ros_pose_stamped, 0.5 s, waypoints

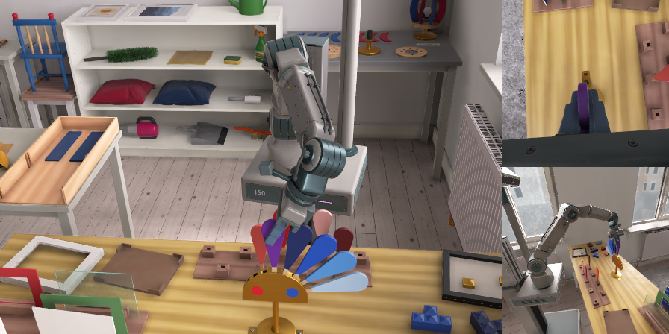R 634 108 288, 10 -47 -88, -98 -19 -1, 7. Base. Camera 1543 387 1025, -81 -28 -51, -31 95 -4
pose: {position: {x: 0.6345, y: 0.1079, z: 0.2882}, orientation: {x: 0.749, y: -0.616, z: 0.192, w: 0.153}}
gripper: {position: 0.0070}
base: {forward: 0.0000, left: 0.0000, turn_left: 0.000}

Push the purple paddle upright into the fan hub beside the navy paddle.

pose: {position: {x: 0.6346, y: 0.1080, z: 0.2891}, orientation: {x: 0.749, y: -0.616, z: 0.192, w: 0.154}}
gripper: {position: 0.0310}
base: {forward: -0.0001, left: 0.0000, turn_left: 0.000}
